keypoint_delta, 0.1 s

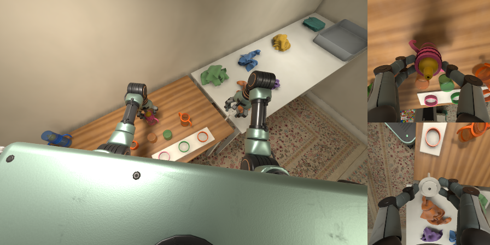R 254 641 359, -13 99 1, -68 -10 73, 37, tips 0 -27 145, 12 27 147, -12 27 146. L -214 762 407, -1 100 1, 96 0 28, 48, tips 0 33 145, 12 -33 146, -12 -32 146. Base. Camera 874, 0 91 42, 100 0 0

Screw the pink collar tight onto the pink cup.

R500500500490499511510501490t500513497i500490498m500490497 L500505499487501475514501524t500462484i500530491m500529491 B500500500
